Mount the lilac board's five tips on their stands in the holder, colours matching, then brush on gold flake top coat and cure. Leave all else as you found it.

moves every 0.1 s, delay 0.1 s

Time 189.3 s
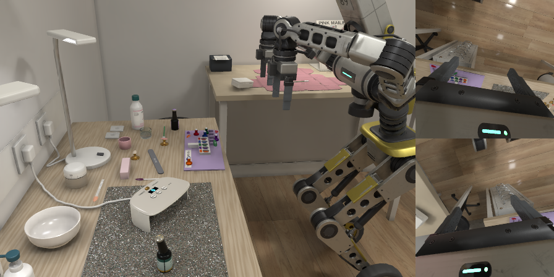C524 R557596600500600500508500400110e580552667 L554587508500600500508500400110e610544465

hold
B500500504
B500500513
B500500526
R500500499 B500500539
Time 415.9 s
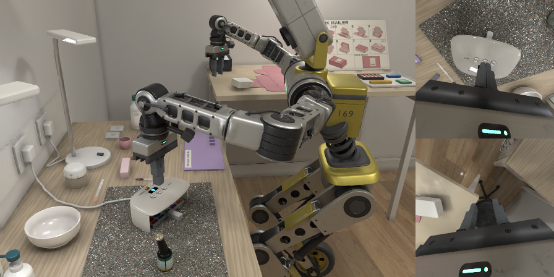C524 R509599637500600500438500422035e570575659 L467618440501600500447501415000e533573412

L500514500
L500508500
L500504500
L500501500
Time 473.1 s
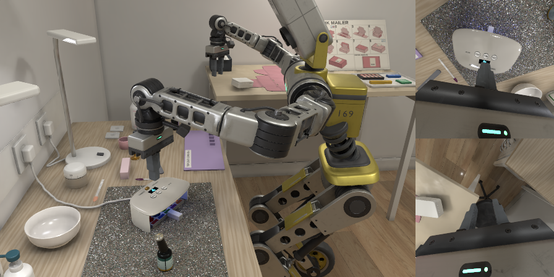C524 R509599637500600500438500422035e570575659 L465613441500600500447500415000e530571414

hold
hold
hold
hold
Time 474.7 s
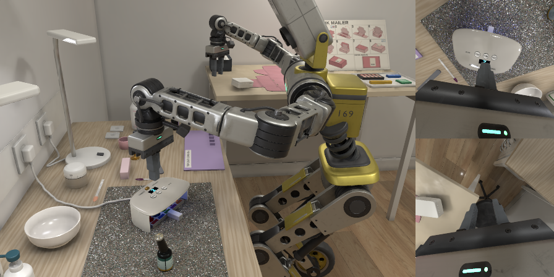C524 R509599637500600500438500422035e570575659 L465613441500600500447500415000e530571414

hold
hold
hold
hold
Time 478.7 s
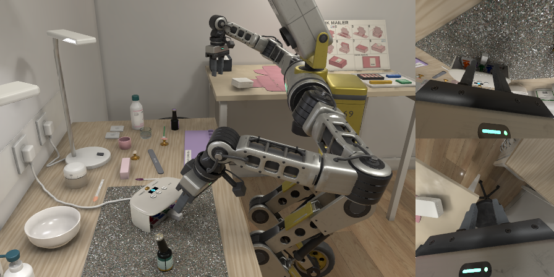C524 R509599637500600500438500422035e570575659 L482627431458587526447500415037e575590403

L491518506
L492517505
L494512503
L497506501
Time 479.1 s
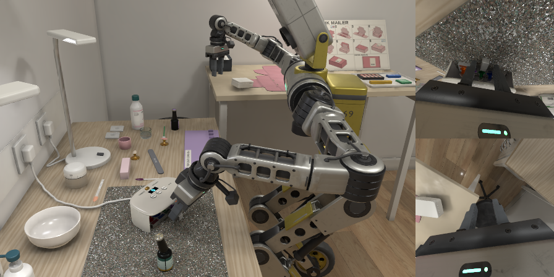C524 R509599637500600500438500422035e570575659 L478635433458587526447500415037e572588403

hold
hold
hold
L500500501500500500463
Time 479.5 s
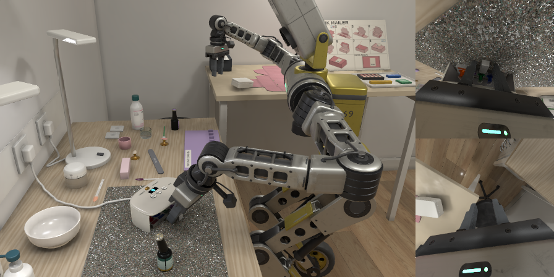C524 R509599637500600500438500422035e570575659 L478635433457587526447500415037e572588403

hold
hold
hold
hold
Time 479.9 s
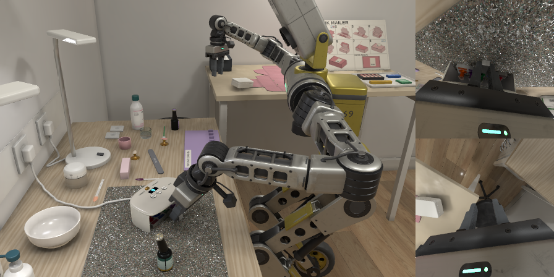C524 R509599637500600500438500422035e570575659 L478635433457587526447500415015e572588403

hold
L503497498
L507493496
L516493491
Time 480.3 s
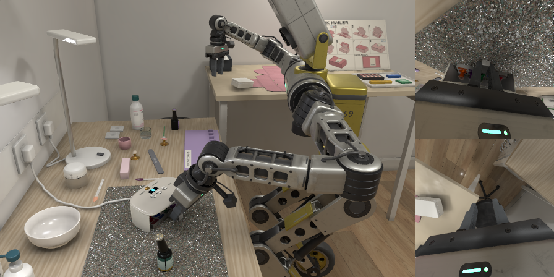C524 R509599637500600500438500422035e570576659 L480634432458587526447500415015e573589403

L524496486500499500500
L529498484e530515507
L529496484500499500500e531514508
L525488486500499501500
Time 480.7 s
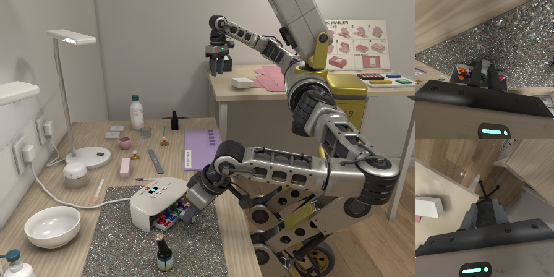C524 R509599637500600500438500422035e570575659 L489633427457587526448500415015e586594405

L522478489
L515467496500502500500
L509461504500506499500
L504468516499512498500e485497495
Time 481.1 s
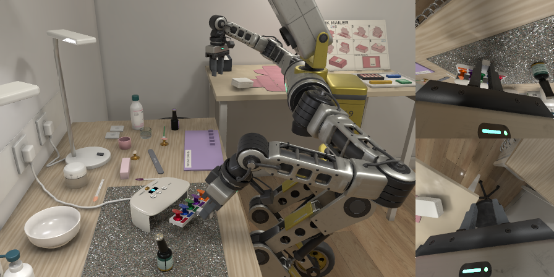C524 R509599637500600500438500422035e570575659 L498622423457587526446499416015e589594406

L502481525499517498500
L501492530499519499500
L501497531499520499500
L501500532500521499500
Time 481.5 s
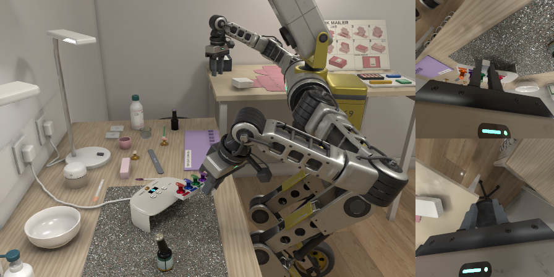C524 R509599637500600500438500422035e570575659 L499615436469588535424499435015e582592404

L501500532500520499500
L500500531500520500500
L500500531500520500500
L499500531500520500500
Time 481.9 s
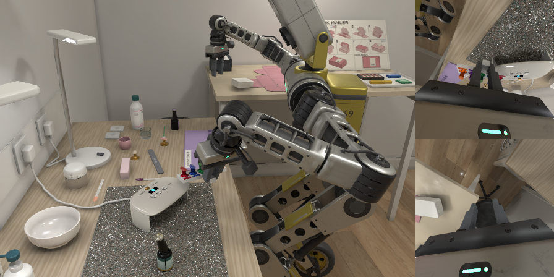C524 R509599637500600500438500422035e570575659 L499615448480589541410500457015e574588403

L498499531499520501500
L497499532499520501500
L497499532499520501500
L496500531499520501500
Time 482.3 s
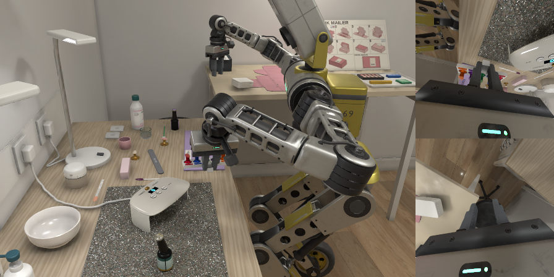C524 R509599637500600500438500422035e570575659 L499615463494590544400498491015e561583403

L496500531498520501500
L495499531498519501500
L494499531498519501500
L494500530498520501500e463483514
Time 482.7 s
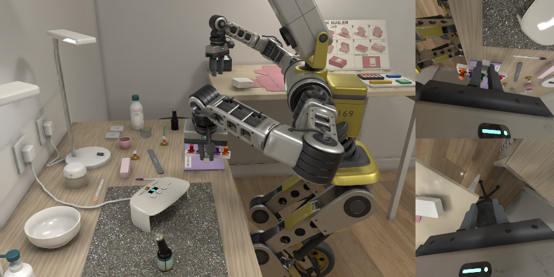C524 R509599637500600500438500422035e570575659 L497615475504591541401497517015e546578406

L494500530497520501500e462483517
L493499530497519500500
L493500531498520499500
L493499531499520499500
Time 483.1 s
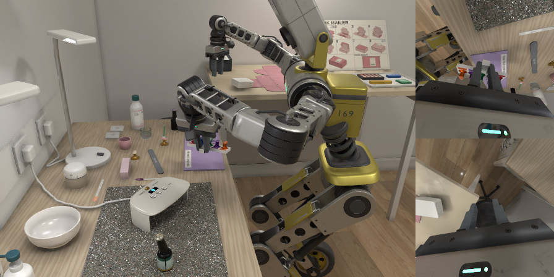C524 R509599637500600500438500422035e570575659 L494615490517593533413499549015e529571415

L493499530499520499500
L493499530499520499500
L493500531500520499500e469492533
L493500531501520498500e472493534
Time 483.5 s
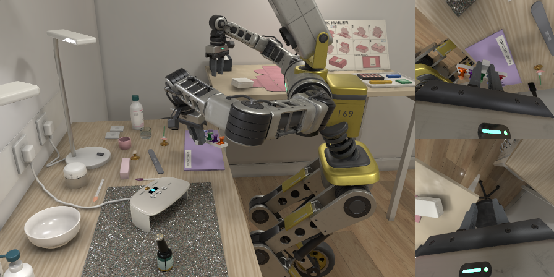C524 R509599637500600500438500422035e570575659 L491615503528593525432501573015e514568429

L493500530501519497500
L493500530501519497500
L494499531501520497500
L494500531502520497500
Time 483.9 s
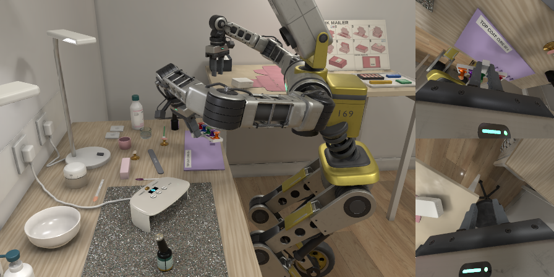C524 R509599637500600500438500422035e570575659 L488615517538591515457503590015e503567446

L493500530503519496500
L493502530503519495500e486504543
L493505529503518495500e489504543
L495515522502513497500
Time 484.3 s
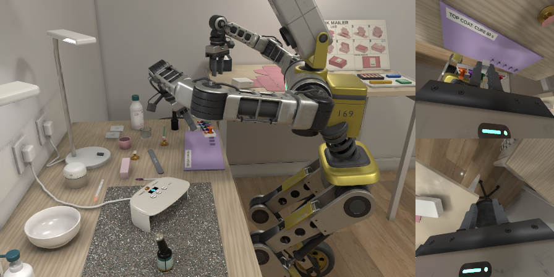C524 R509599637500600500438500422035e570575659 L486616530548587507485501599015e497569465

L497525513502508498500
L499530505
L500530501
L500526500500500500500
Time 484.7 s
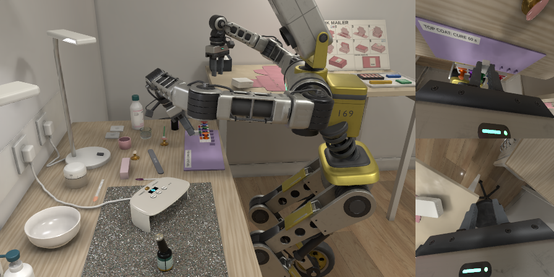C524 R509599637500600500438500422035e570575659 L485626533550586504492500600015e496577470

L500521500
L500514500e500503501
L500508499
L500503500
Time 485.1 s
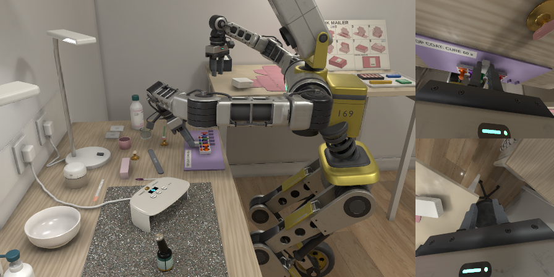C524 R509599637500600500438500422035e570576659 L485635533550587504492500600015e495579470

hold
hold
hold
L500501500500500500516
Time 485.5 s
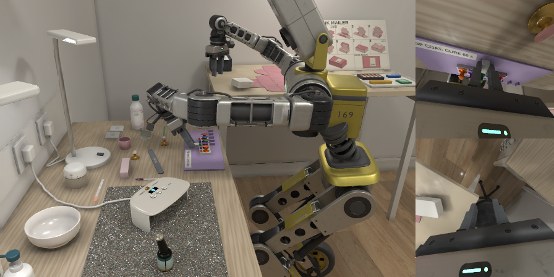C524 R509599637500600500438500422035e570576659 L485635533550587504492500600015e495579470

hold
hold
hold
hold
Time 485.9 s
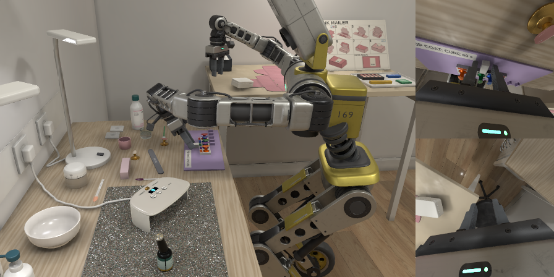C524 R509599637500600500438500422035e570576659 L485635533550587504492500600031e495579470

hold
L497495500
L494490500
L490482499
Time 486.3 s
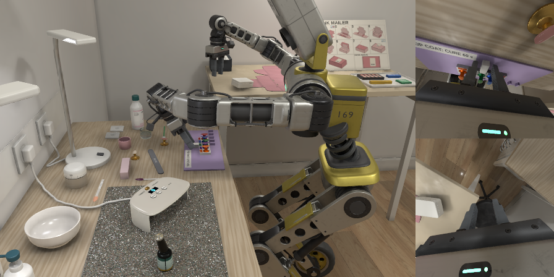C524 R509599637500600500438500422035e570576659 L484633533550587505492500600031e495579471

L486474498
L484466499
L484462499
L486463498e501481513
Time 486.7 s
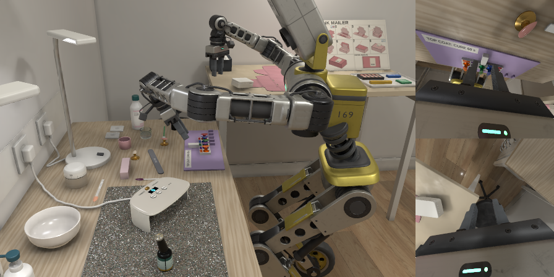C524 R509599637500600500438500422035e570576659 L478621533550587505492499600031e496573475

L488467498e502482512
L491477499e502488510
L495487500
L498494500
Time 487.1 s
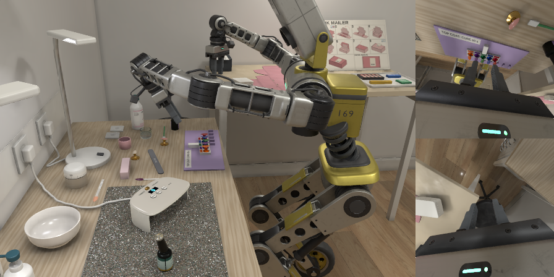C524 R509599637500600500438500422035e570575659 L473609532550587505492499600031e496568479

hold
hold
hold
hold
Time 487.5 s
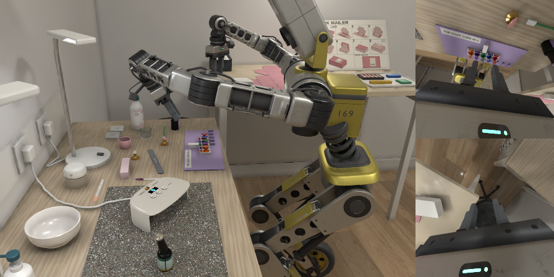C524 R509599637500600500438500422035e570575659 L473608532550587504492499600031e496567479

hold
hold
hold
hold
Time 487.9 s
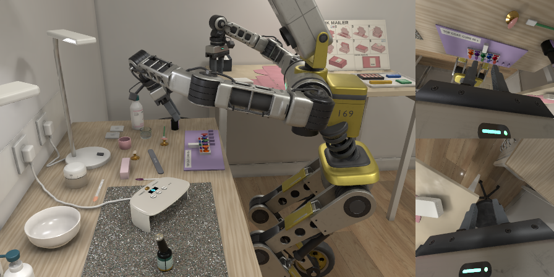C524 R509599637500600500438500422035e570575659 L473608532550587504492499600031e496568479

hold
hold
hold
hold
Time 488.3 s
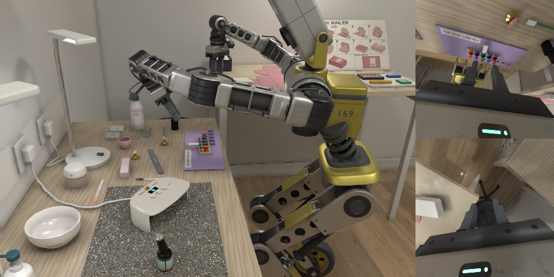C524 R509599637500600500438500422035e570575659 L473608532550587504492499600031e496568479

hold
hold
hold
hold
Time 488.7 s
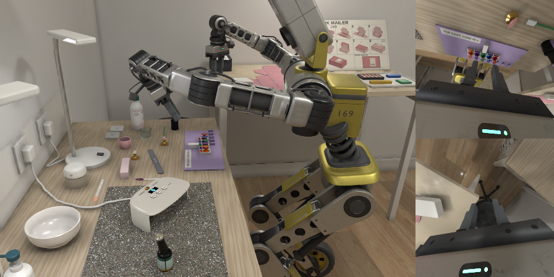C524 R509599637500600500438500422035e570575659 L473608532550587504492499600031e496568479

hold
hold
hold
hold
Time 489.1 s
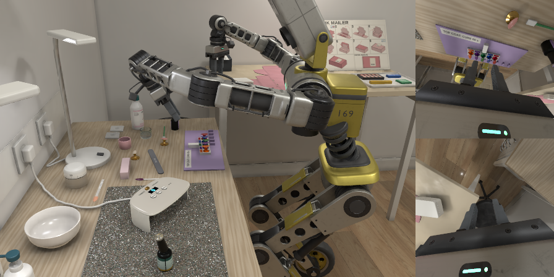C524 R509599637500600500438500422035e570575659 L473608532550587504492499600031e496568479

done
